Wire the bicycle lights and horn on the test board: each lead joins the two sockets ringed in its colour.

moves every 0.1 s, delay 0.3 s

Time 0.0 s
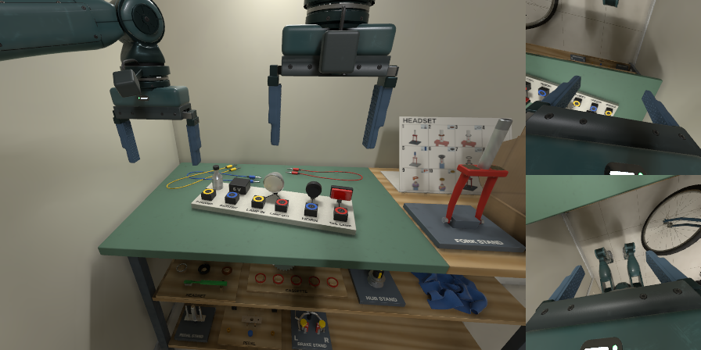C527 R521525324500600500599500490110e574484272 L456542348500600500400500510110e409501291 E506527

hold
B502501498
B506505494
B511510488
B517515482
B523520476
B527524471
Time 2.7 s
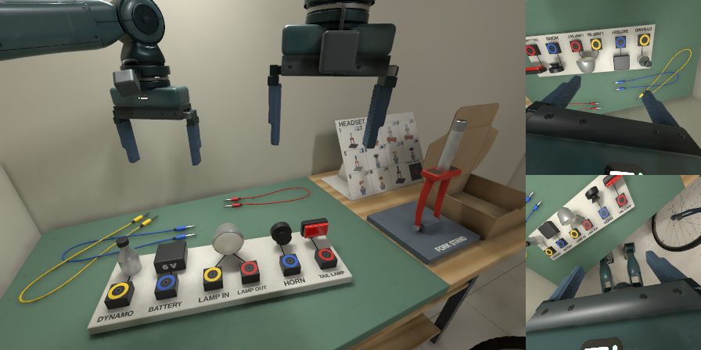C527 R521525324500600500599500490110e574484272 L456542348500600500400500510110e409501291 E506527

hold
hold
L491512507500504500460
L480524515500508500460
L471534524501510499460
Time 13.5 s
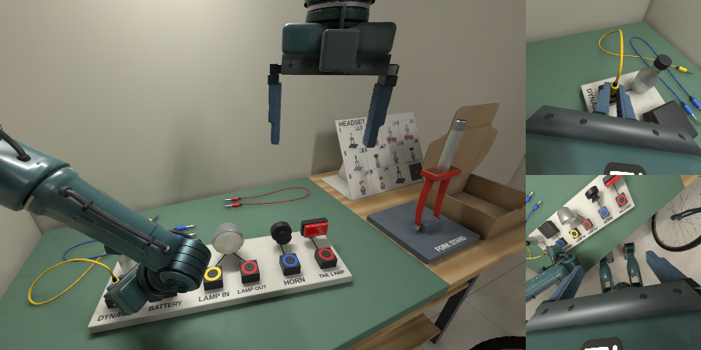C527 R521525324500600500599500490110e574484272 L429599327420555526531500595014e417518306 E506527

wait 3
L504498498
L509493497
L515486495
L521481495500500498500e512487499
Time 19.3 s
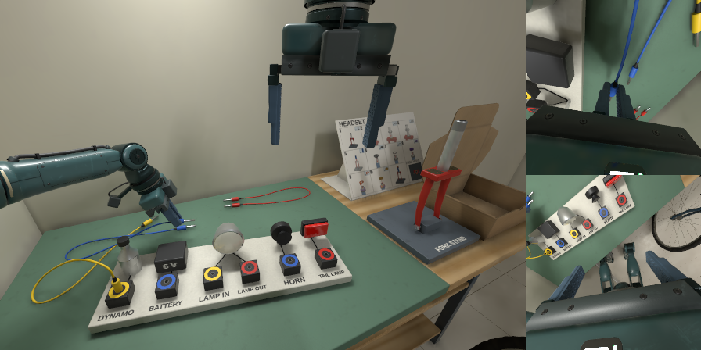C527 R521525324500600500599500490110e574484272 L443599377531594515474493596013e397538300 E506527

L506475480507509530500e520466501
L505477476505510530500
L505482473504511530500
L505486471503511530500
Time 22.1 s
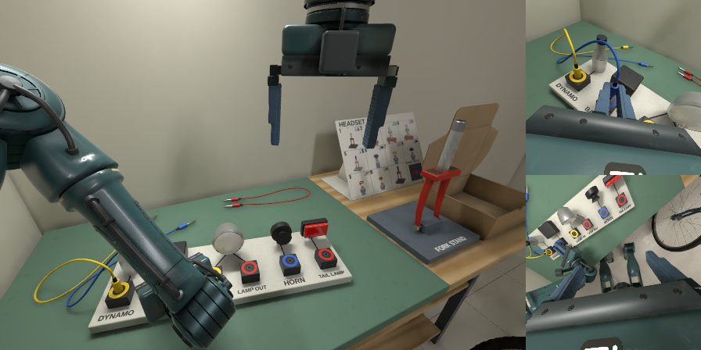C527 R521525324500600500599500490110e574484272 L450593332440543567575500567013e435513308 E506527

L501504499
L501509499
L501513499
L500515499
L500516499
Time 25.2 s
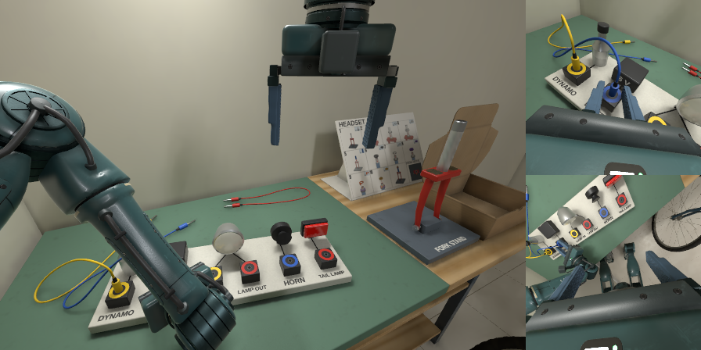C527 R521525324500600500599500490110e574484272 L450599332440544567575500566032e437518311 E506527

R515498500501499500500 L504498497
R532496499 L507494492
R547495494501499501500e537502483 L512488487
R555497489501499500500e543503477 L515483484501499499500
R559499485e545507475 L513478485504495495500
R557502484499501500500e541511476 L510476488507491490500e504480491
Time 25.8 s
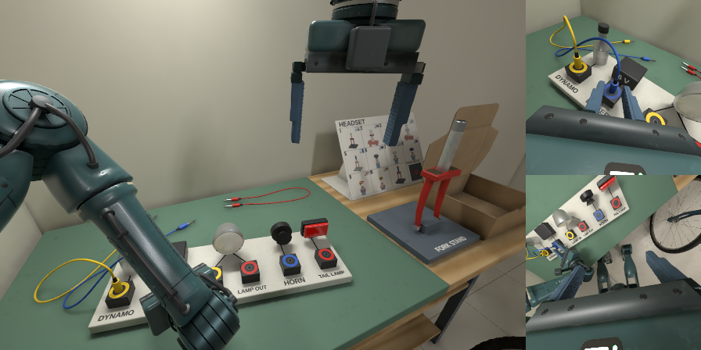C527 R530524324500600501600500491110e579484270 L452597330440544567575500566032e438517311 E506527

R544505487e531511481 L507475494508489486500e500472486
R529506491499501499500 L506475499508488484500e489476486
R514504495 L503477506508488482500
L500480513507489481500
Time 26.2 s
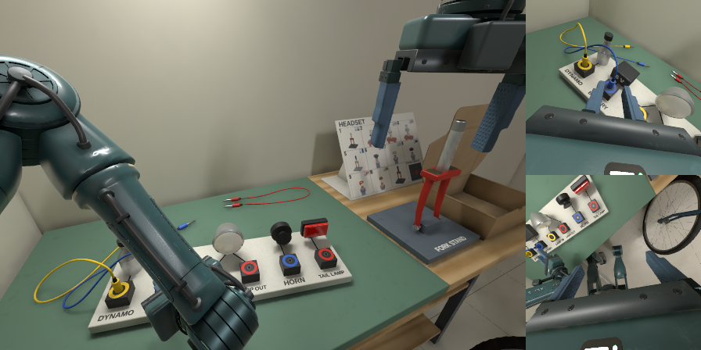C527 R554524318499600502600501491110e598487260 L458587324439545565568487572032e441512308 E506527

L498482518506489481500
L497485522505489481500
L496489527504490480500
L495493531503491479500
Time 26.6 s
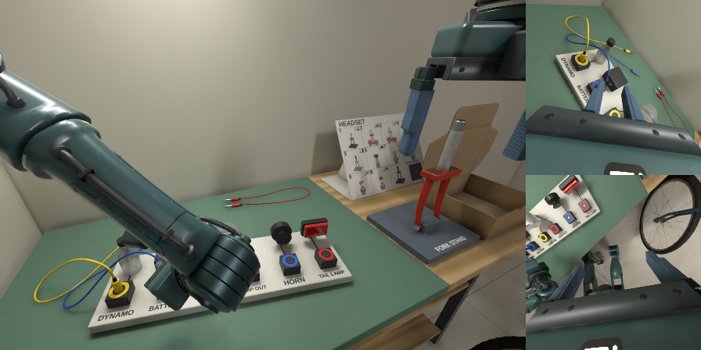C527 R560526316500600501599500490110e604489256 L459579327441553561550465579032e432504303 E506527

L493496533502491479500e465515494
L492499534502491479500
L491503535501491479500
L490505536500491479500
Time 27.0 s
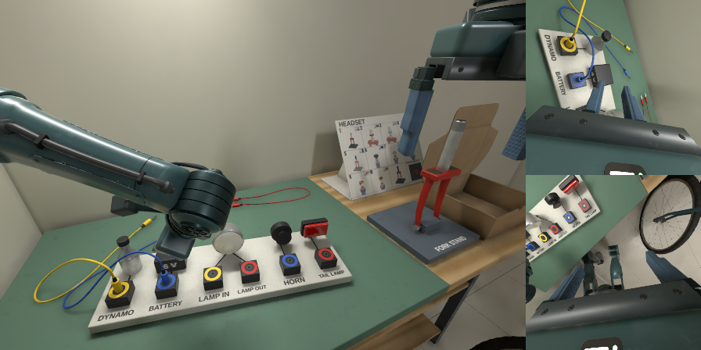C527 R560526316500600501599500490110e604489257 L457573340452569555520448583032e417505298 E506527

L489508536499491479500
L489511535498491478500
L489515534497491478500
L488518534497491479500e489519500
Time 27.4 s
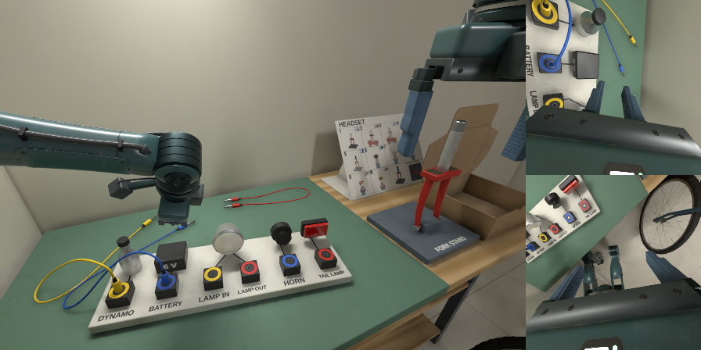C527 R560526316500600501599500490110e604489257 L453574353467580550495445583032e404513296 E506527

L487521532496490479500e492519501
L488522530496489479500e494520502
L488525528495489479500
L488528526494489479500
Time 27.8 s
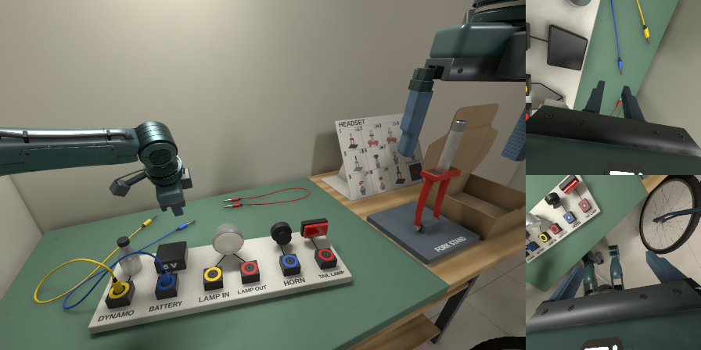C527 R560526316500600501599500490110e604489256 L447582370491590543463457582032e398522296 E506527

L488531523494489479500
L488532520494489481500
L490526515495491485500
L494518510496494490500
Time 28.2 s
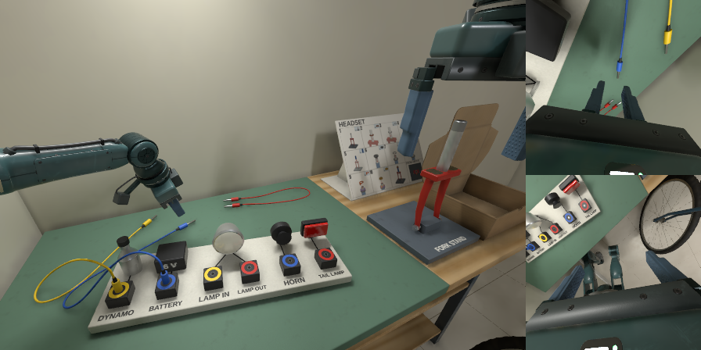C527 R560526316500600501599500490110e604489257 L442593383514593535438481576032e397532298 E506527

L497509505498497495500
hold
hold
hold
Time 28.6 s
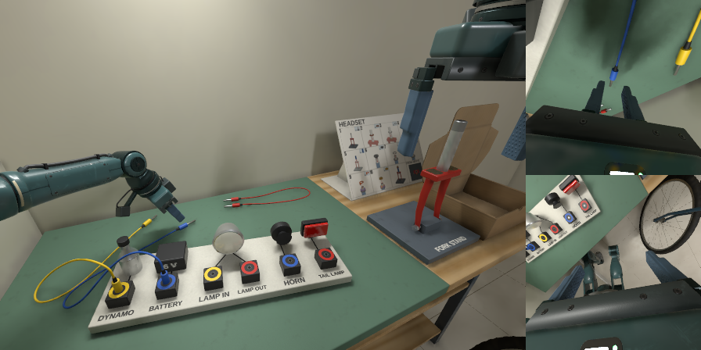C527 R560526316500600501599500490110e604489256 L438603388529591531428500569032e398542301 E506527

L502507500
L504514500500501500500
L504517500
L503516501500501500500
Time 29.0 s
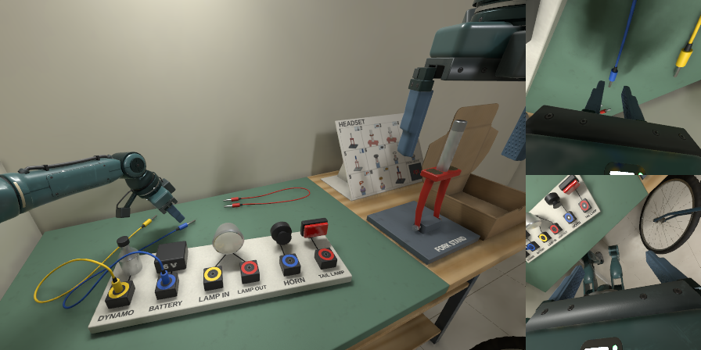C527 R560526316500600501599500490110e604489257 L438604388529591531428500569032e398543301 E506527

L502514501e503504503
L501511501e503501502
L500507501
L500504500
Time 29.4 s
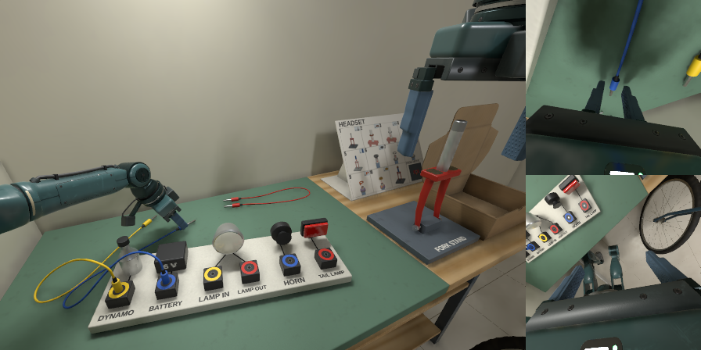C527 R560526316500600501599500490110e604489257 L440611389530591530429500570032e400546302 E506527

hold
L500500500500500500469
hold
hold
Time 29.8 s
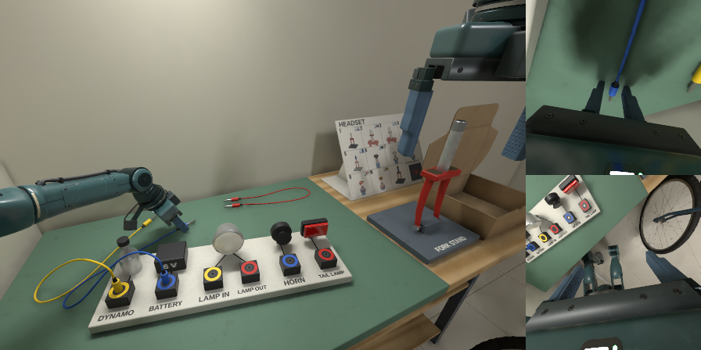C527 R560526316500600501599500490110e604489257 L440614389530591530429500570032e401547303 E506527

hold
hold
hold
hold
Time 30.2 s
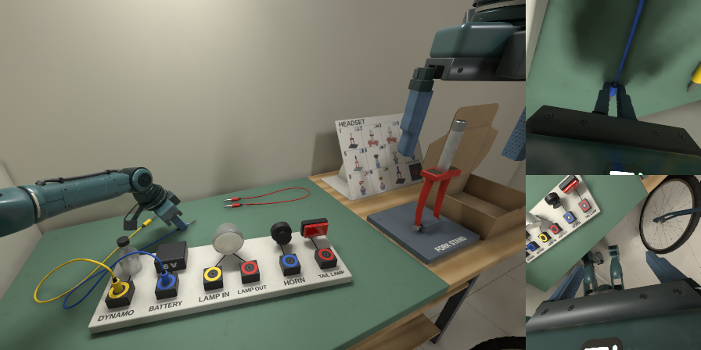C527 R560526316500600501599500490110e604489257 L440614389530591530429500570014e401547303 E506527

L500497500
L500493500
L500486500
L500480500
L500478500
L500480500
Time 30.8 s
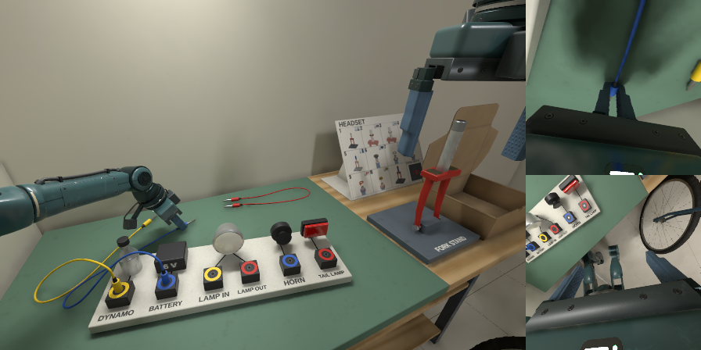C527 R560526316500600501599500490110e604489257 L440612389529591530429500570013e401546303 E506527

L500487500
hold
hold
hold
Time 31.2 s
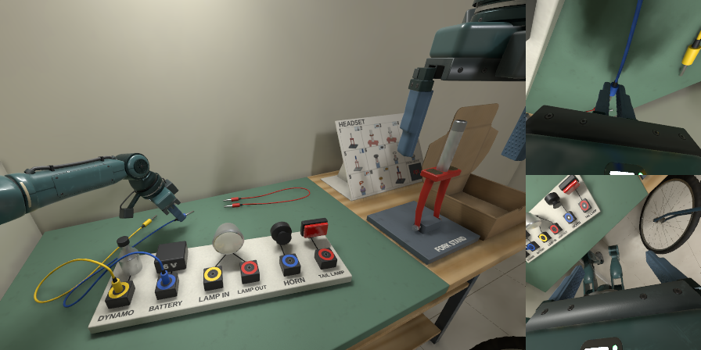C527 R560526316500600501599500490110e604489257 L440603389529591530429500570013e400543302 E506527

L500486495500504505500
L500470488499509510500
L501456483499513515500e501470496
L501450480499516519500e504465496
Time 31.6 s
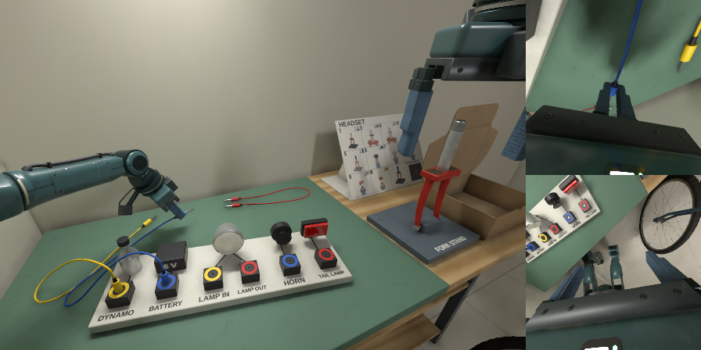C527 R560526316500600501599500490110e604489257 L440602389529591530429500570013e399542302 E506527

L503447478500519521500e506465496
L505448478500520522500e509467496
L507451478500520523500e512469497
L510453478500522523500e514470497
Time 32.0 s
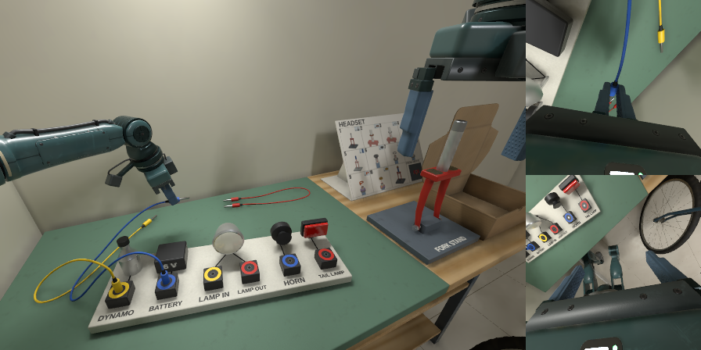C527 R560526316500600501599500490110e604489257 L440582381512596525448484584013e400531300 E506527

L514457479501523524500
L518462479502524524500
L522468480503525524500
L526474481504526524500
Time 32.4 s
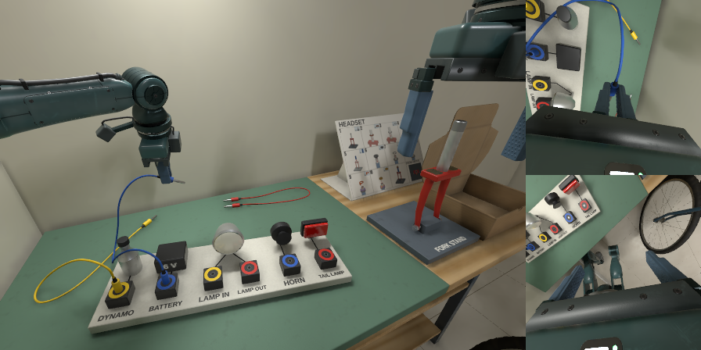C527 R560526316500600501599500490110e604489257 L444561371487596527485472595013e404517298 E506527

L531482482504526524500e520478497
L536490482505527523500e522480498
L540500483505527522500e523486500
L544508485506528520500e526490503
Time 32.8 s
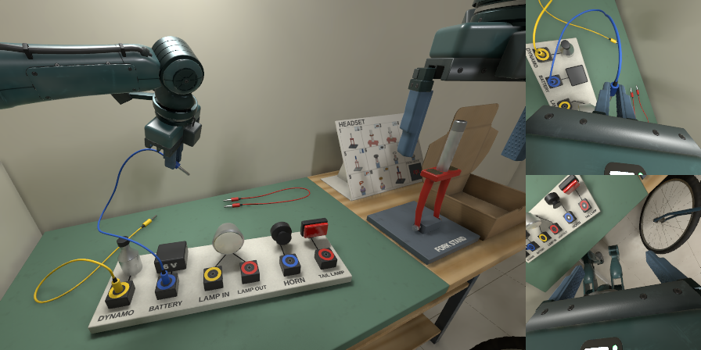C527 R560526316500600501599500490110e604489257 L454548363466585541532470590013e411507297 E506527

L548517487506527518500
L550525487506526516500
L550534488506525513500
L549538489506524511500
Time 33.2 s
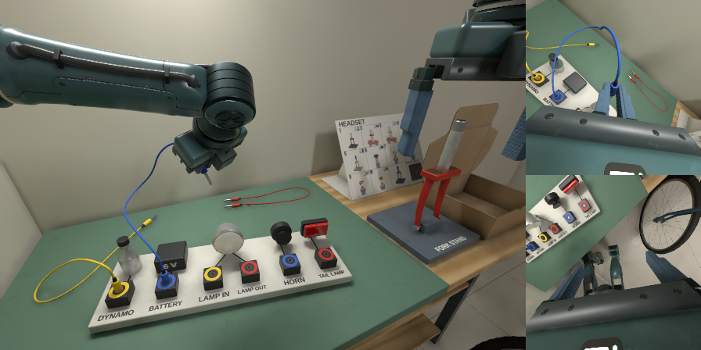C527 R560526316500600501599500490110e604489257 L470548356461570560569479569013e421500297 E506527

L548541490506523509500e538511513
L546544491506522507500e539515512
L544547492506521505500
L542547492506520504500
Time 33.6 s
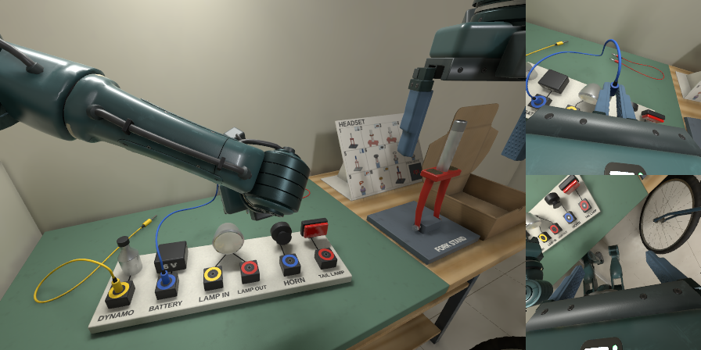C527 R560526316500600501599500490110e604489257 L494564351477554581595493532013e436502302 E506527

L533537493505515502500
L521526495503510501500
L510514498501505500500
L503504500500502500500
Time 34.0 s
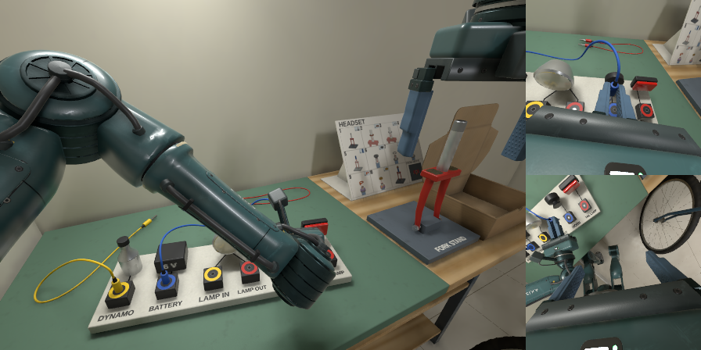C527 R560526316500600501599500490110e604489256 L511581348496546589600499505013e454511308 E506527

hold
hold
hold
hold
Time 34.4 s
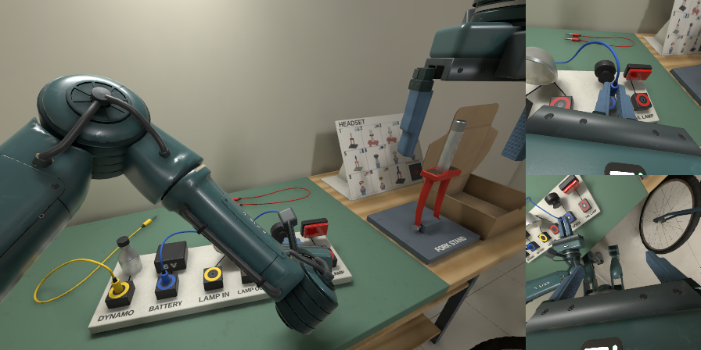C527 R560526316500600501599500490110e604489257 L517589346505544590600500495013e459516309 E506527

hold
L500502500
L500505501
L500506501
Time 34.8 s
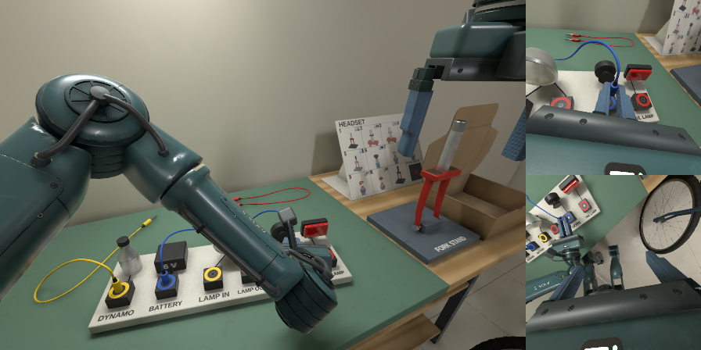C527 R560526316500600501599500490110e604489257 L517589346505544590600500495013e458516309 E506527

L499506500
L499506500
L500506500
L501505500
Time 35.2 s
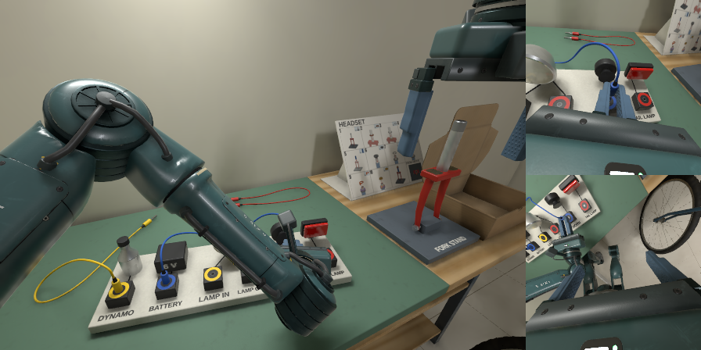C527 R560526316500600501599500490110e604489257 L517590347505544590600500495013e459517310 E506527

L500505500
hold
hold
hold
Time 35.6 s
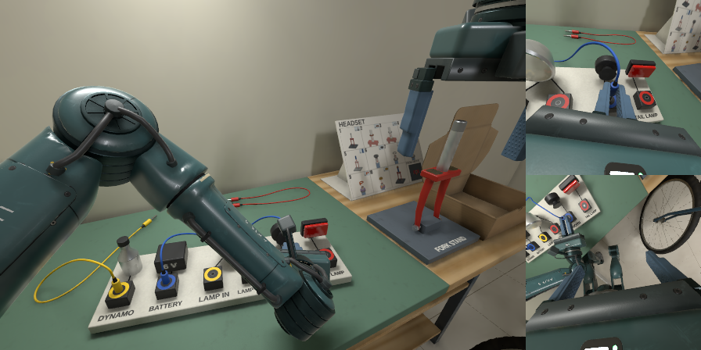C527 R560526316500600501599500490110e604489257 L517593347504543590600500495013e460519310 E506527

hold
L500505499
L500510499
L500513499
L500515499
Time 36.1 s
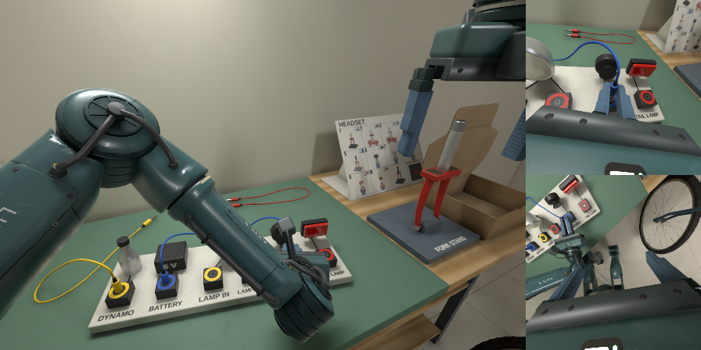C527 R560526316500600501599500490110e604489257 L517594347505544590600500495013e460519310 E506527

L500517499
L500520500e507509501
L500516500e504507501
Le502506501
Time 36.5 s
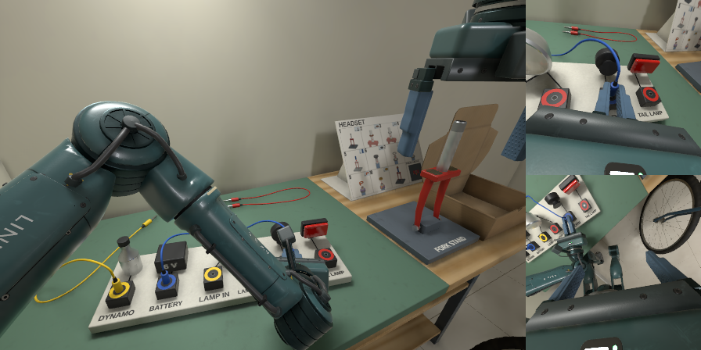C527 R560526316500600501599500490110e604489257 L517598347504542591600500495013e461522311 E506527

hold
hold
hold
L500507500
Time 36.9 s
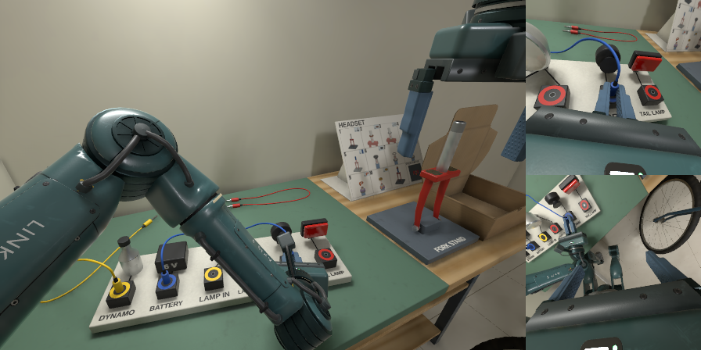C527 R560526316500600501599500490110e604489257 L517599347504540591600500495013e463524312 E506527

L500501500
L500499500
hold
hold
hold
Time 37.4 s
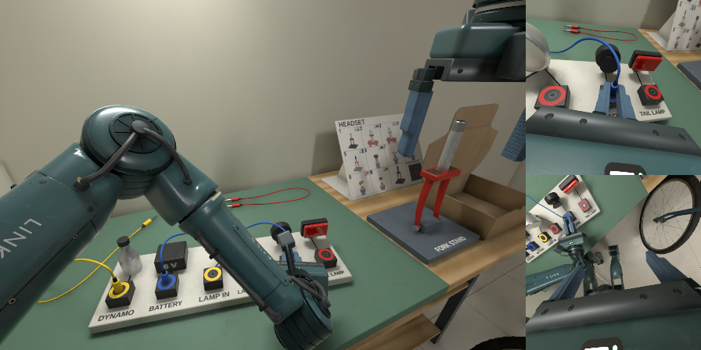C527 R560526316500600501599500490110e604489257 L517599347504541591600500495013e463523311 E506527

L500499500500500500519
L500500500
hold
hold
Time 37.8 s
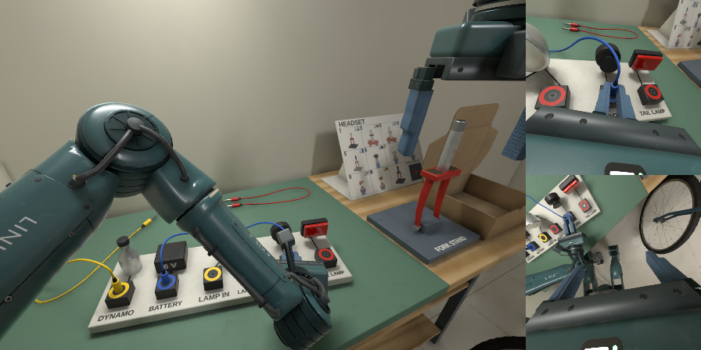C527 R560526316500600501599500490110e603489256 L517599347505543590600500495013e462523311 E506527

hold
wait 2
L499498495
L499495490
L499489484
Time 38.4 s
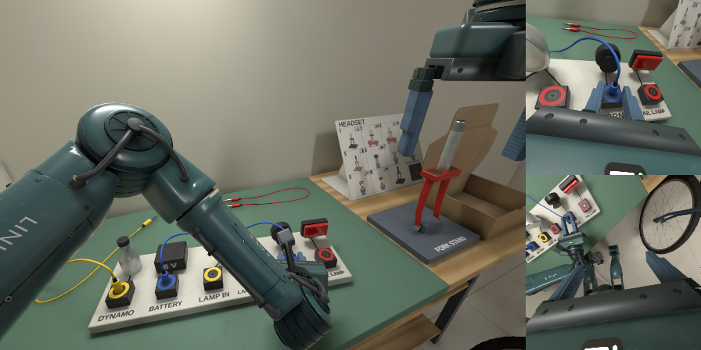C527 R560526316500600501599500490110e604489257 L517599347505543590600500495032e462523311 E506527

L498482478499499500500
L493473475496494498500
L486466477492489497500
L473462489491482494500
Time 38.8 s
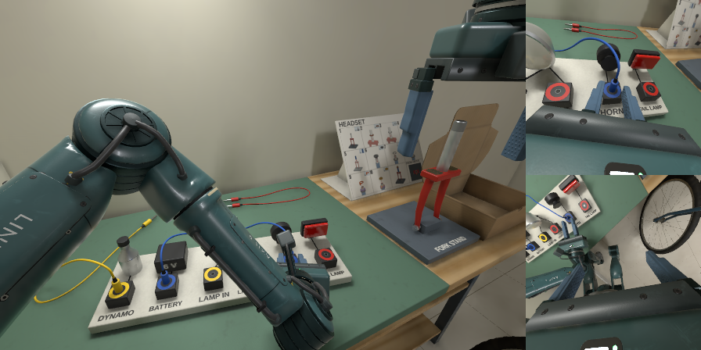C527 R560526316500600501599500490110e604489257 L516597343505544590600500495032e462521310 E506527

L461463502491477490500
L454470516493474488500
L452478526495474487500e454494496
L453486531497475486500e456500496
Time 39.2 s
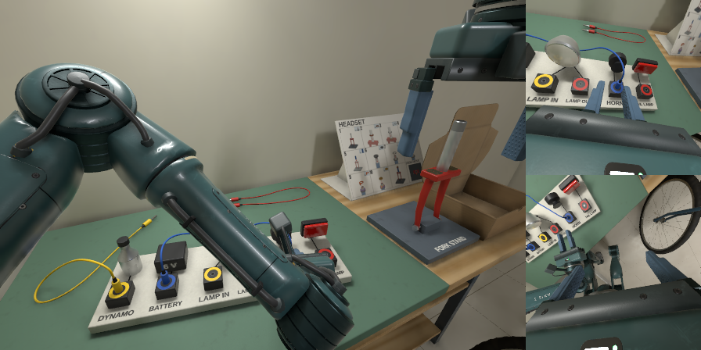C527 R560526316500600501599500490110e603489257 L510583334493552585599495511032e455512308 E506527

L454492533499475485500e458505496
L454497534500476484500e461510496
L455500534500476484500e464512496
L456503534500477484500e468513496
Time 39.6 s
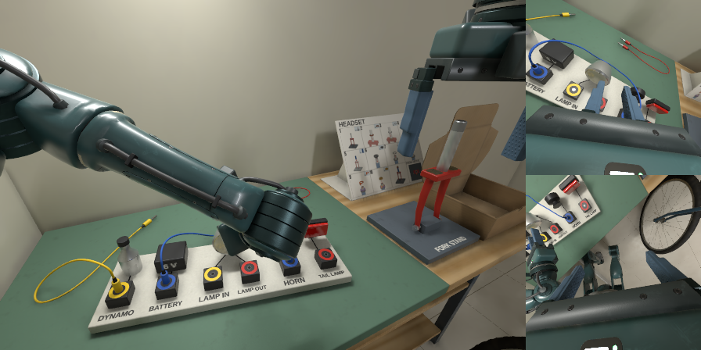C527 R560526316500600501599500490110e604489257 L492573342476561575588481544032e434509307 E506527

L457505533501477483500
L458507531501477483500
L459510530501477482500
L461512529501477481500
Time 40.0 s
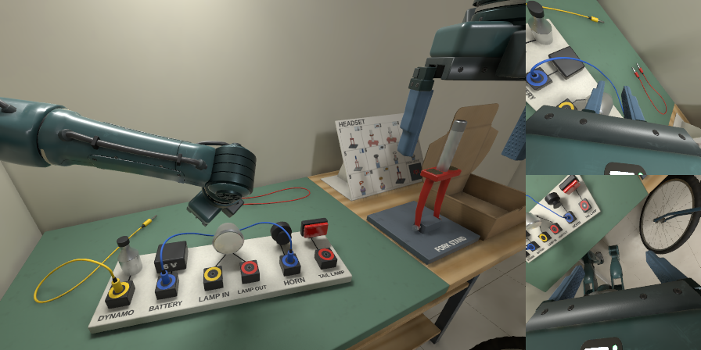C527 R560526316500600501599500490110e604489257 L470572358466570562555461574032e418514305 E506527

L462513527501477481500
L462514525502477481500e484514495
L463516523502477480500
L464517521501478479500
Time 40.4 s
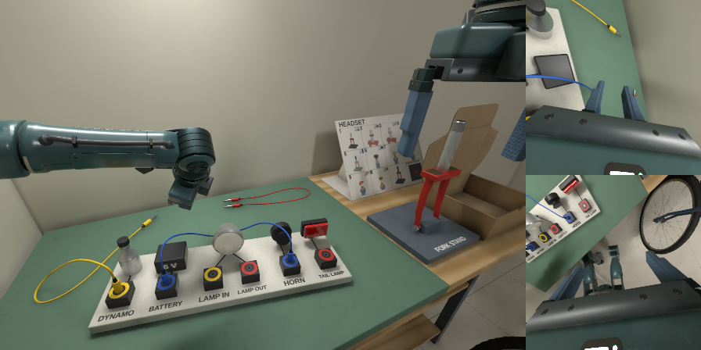C527 R560526316500600501599500490110e604489257 L452576371466579551514450586032e408522303 E506527

L465519519501478479500
L467520517501478479500
L468521515501478478500
L469522513501478478500
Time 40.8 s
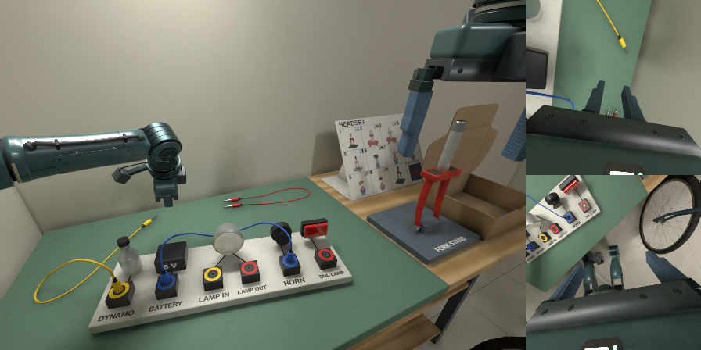C527 R560526316500600501599500490110e604489257 L435583382476588542468452582032e401530301 E506527

L470523511501478478500
L471523508501478477500e490514493
L473523506501479478500
L479518503501484482500
